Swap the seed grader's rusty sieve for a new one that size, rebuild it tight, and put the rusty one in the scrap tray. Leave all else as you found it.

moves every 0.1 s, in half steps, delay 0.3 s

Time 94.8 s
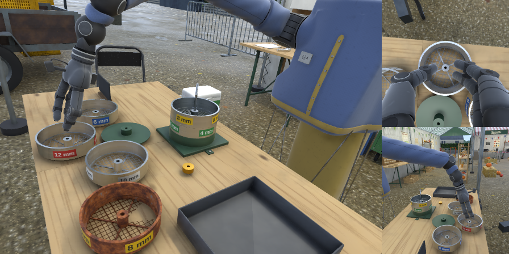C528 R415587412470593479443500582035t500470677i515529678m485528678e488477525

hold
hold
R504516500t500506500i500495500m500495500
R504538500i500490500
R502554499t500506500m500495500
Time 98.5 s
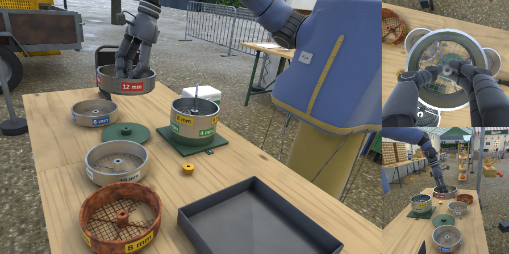C528 R461554426472594481435495576009t500485675i515515677m485517677e499448547

R606476528506494498500e518474516
R604484529e517480514
R604490529504496498500e514482513
R597498528504496498500e512486508
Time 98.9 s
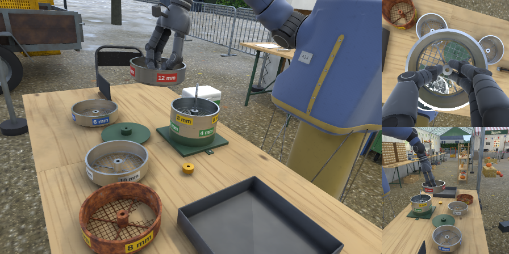C528 R483548432473595482432494573009t500485675i515515677m485517677e503441553

R574508520503496497500e504494500
R549516513503496497500
R524512505
hold
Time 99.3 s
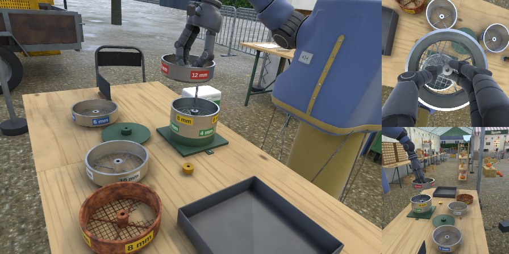C528 R504546439474595484429493571009t500485675i515515677m485517677e508436555

hold
hold
R505506502499500498500
R506516504497500497500
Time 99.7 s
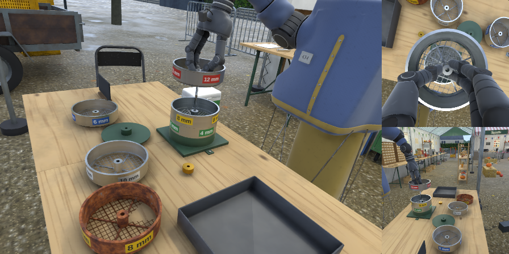C528 R510549440475596484428493569009t500485675i515515677m485517677e507436555

R503518503
R503514501
R506510498
R506508498
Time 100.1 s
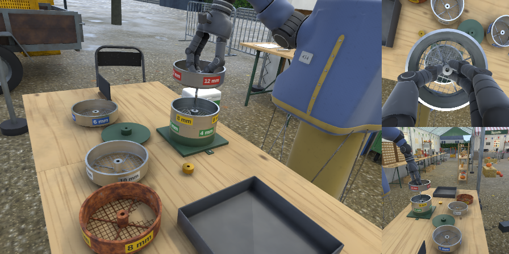C528 R511551441477596483428495569009t500485675i515515677m485517677e506438556

R504504498
hold
hold
hold
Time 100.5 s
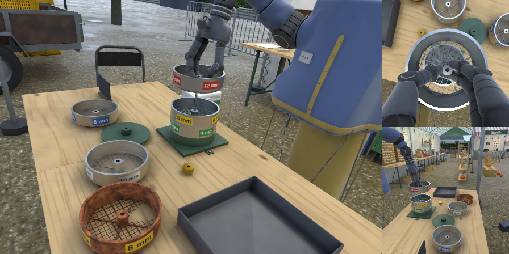C528 R511554441477596483428495569009t500485675i515515677m485517677e505440556

R503510501
R503522501
R503528501
R502524499e490514498
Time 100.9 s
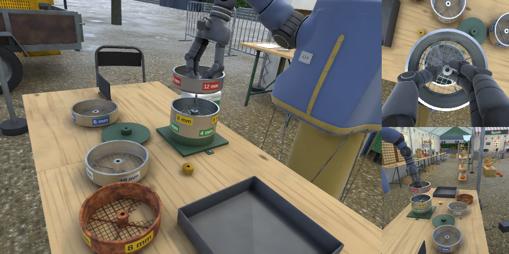C528 R511555441477596483428495569009t500485675i515515677m485517677e504440555

R502522499e492512497
R504518500
R504508500
R502500499498500501500
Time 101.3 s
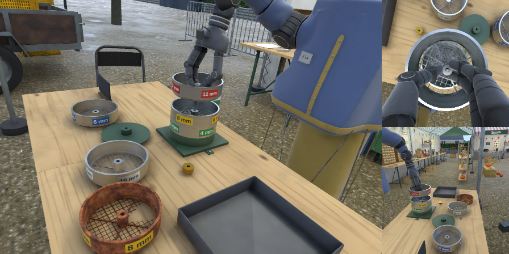C528 R510562441477596483428495569009t500485675i515515677m485517677e502443554

hold
hold
R504514498
R504530498
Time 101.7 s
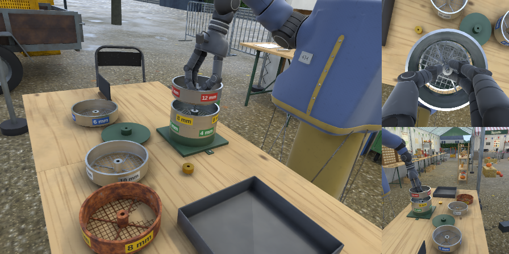C528 R510564441477596482428496569009t500485675i515515677m485517677e501444553

R504536500
R503532501
R503526501
R504518498t500518492i500484493m500483493
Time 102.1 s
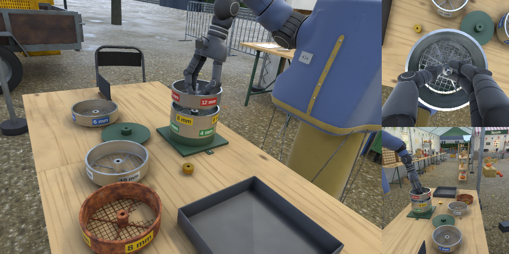C528 R511570441477596482428496569009t500485675i515515677m485517677e499448552

R504510498t500506498i500495498m500494498e496506495
R502504499t500499500i500501500m500501500
Rt500498500i500502500m500502500
Rt500497500i500503500m500503500
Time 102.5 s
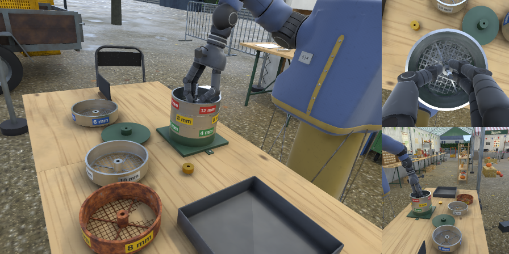C528 R511574441477596482428496569009t500484675i515515677m485517677e498450550

R502500499t500497500i500504500m500504500
Rt500490500i500510500m500511501
Rt500491501m500513502
Rt500493501i500506501m500513502
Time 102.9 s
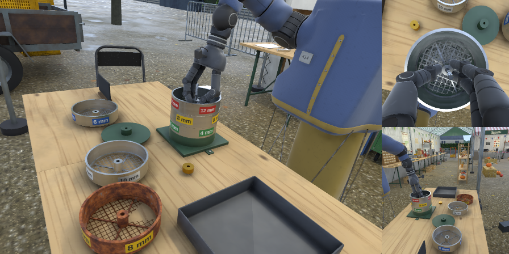C528 R511575441477596482428496569016t500480675i515519677m485519677e498450550

R502498499t500496501i500503501m500512502
R502482499t500492500i500507500m500516501
R502460499t500493500i500506500m500514501
R503434501m500503500
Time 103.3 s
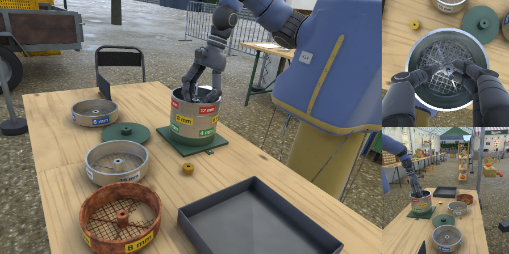C528 R511575441477596482428495569034t500472676i515527678m485528677e498450550

R502418499m500495500e526462526
R502414499502502499500m500493500e528460525
R498418496e525466522
R481438495503502497500e514482518
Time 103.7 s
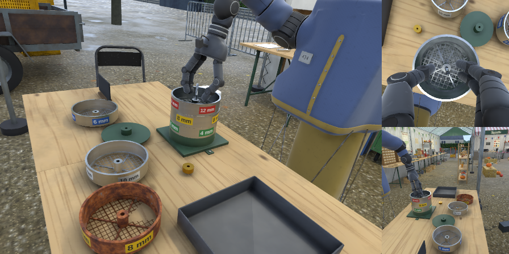C528 R510565441477596482428496569050t500465676i515533678m485540678e500446553

R460462493504504494500e501498513
R434484489503504492500e492512501
R416504486505506491500
R407520486505506491500
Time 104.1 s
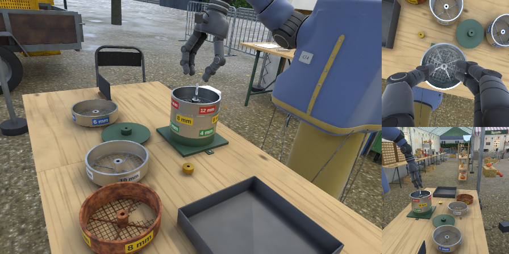C528 R508550441478596484429496570047t500465676i515533678m485535678e506438557

R407530486506506493500
R412538488506508493500
R416546488506508493500e477536466
R416552488504506494500
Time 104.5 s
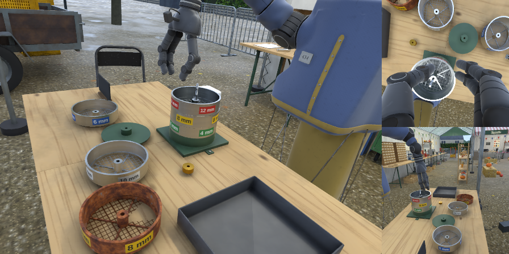C528 R489552438485598488432499573047t500465676i515533678m485535678e503443556

R421556488506506493500
R428564490506508493500
R434572489506508493500
R447576493506506493500
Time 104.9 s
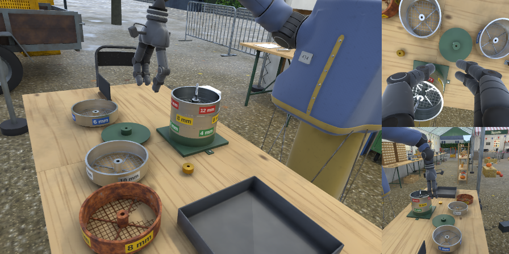C528 R470562436492599493436500576047t500465676i515533678m485535678e498450548

R458580494505506496500
R476568495503504497500
R490552498503504497500e490532472
R497526499e497514482
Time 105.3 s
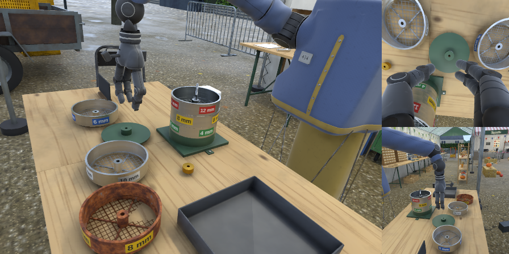C528 R455581435499600498440501580047t500465676i515533678m485535678e491464536

Re497510493
R504496500501500502500
hold
hold
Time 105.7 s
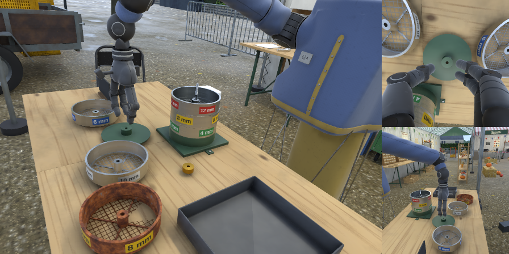C528 R453589434501600500442501581047t500465676i515533678m485535678e490468533

hold
R502516499t500505500i500495500m500494499
R503532501
R503544501i500495500m500495500
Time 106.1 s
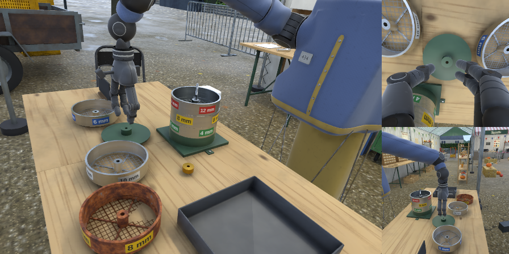C528 R453589434500600500442500581047t500465676i515533678m485535678e490468533

R503544501t500504500i500495500m500496500
R503542501t500504500i500496500m500496500
R502530499t500501500i500499500m500499500
R502516499t500506499i500496499m500495499
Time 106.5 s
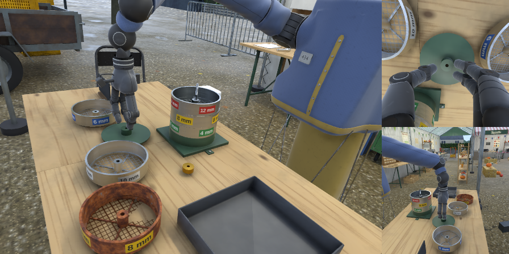C528 R453597435500600500442500581037t500469676i515529678m485529678e489471532

Rt500511496i500491497m500491497
Rt500515494i500488496m500488496
Rt500515494i500488496m500488496
Rt500520492i500484495m500484495
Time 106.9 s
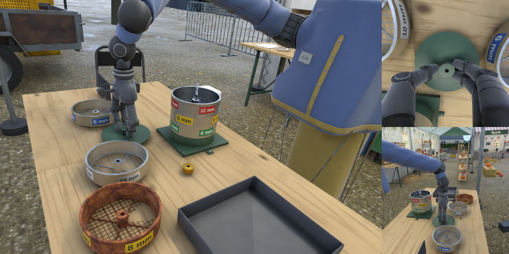C528 R453603435500600500442500581028t500474676i515525678m485525678e487476531

Rt500520492m500483495
Rt500522491i500483494m500481494
Rt500523490i500482494
Rt500524490m500481493
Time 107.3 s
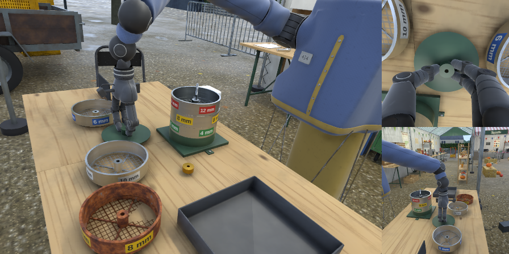C528 R453603435500600500442500581023t500477675i515522677m485523677e487476531

Rm500480493
Rt500525489i500481493
Rm500479492
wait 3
R502476499
R504452500
R506424499500496500500
R509408500500494500500
R513398501500494500500
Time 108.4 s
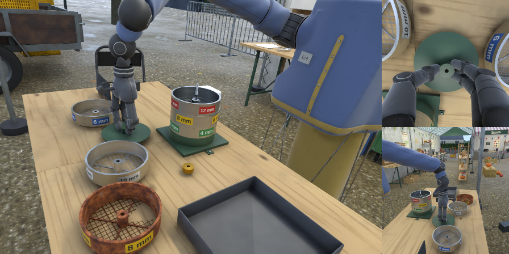C528 R453598435500600500442500581022t500478675i515521677m485523677e488473532

R520398502500496500500
R529402503500496500500
R538404501502494499500e527446506
R549408503502494499500e529446507
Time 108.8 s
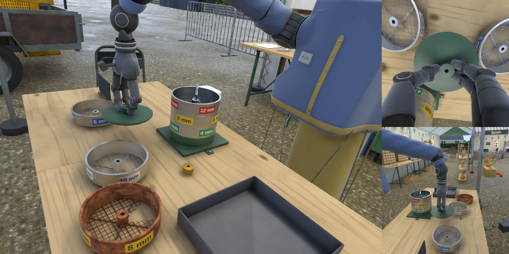C528 R455581435500600500439500579022t500478675i515521677m485523677e491465535

R558414503502494499500e527450512
R569422507502494499500e525458518
R577432508502494499500e526458519
R586446508502494499500e538444516
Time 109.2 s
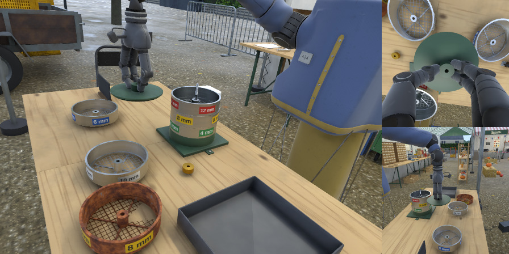C528 R464561436500600500436500577022t500478675i515521677m485523677e497452538

R593454508e538446516
R599468507501496497500e523466518
R600482509501494497500e512484519
R598496510499494498500e505492515
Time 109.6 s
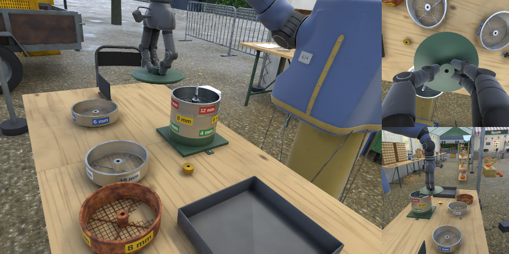C528 R483547438499600500432499574022t500478675i515521677m485523677e506438544

R589506509499494498500
R569512507
R547516504502498499500
R524512500
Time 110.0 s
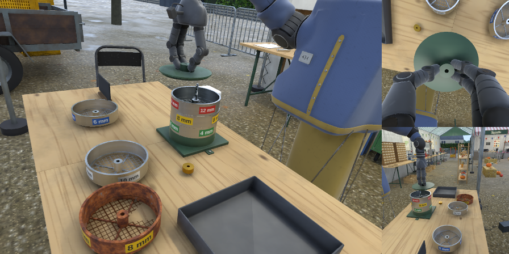C528 R501545440499600500430500571022t500478675i515521677m485523677e508435548

hold
hold
R502496499499500498500
hold
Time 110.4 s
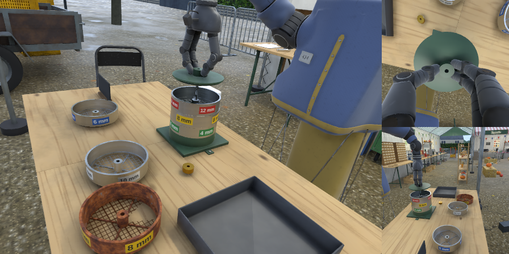C528 R510549441499600500429499570022t500478675i515521677m485523677e508435548

hold
hold
hold
R504496498
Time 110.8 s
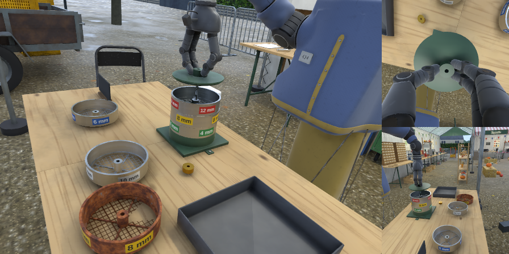C528 R509549441500600500429500570022t500478675i515521677m485523677e507436548

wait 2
R504508498501500502500
R504518498502500504500
R504518500
R503512501
R503512501
